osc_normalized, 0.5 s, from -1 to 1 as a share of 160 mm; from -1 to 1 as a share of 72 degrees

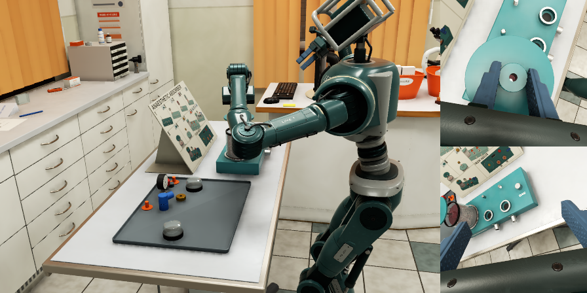R 287 -315 333, 67 32 -67, 4 -92 -39, 110. L 430 78 222, 20 -56 -81, -94 -34 0, 31. Base. Camera -91 1487 659, 37 -86 -35, -92 -38 -4

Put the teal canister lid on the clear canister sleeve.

[0.000, 0.000, 0.000, 0.000, 0.000, 0.000, -1.00, -0.005, 0.008, -0.112, 0.000, 0.000, 0.000, 1.00, 0.000, 0.000, 0.000]
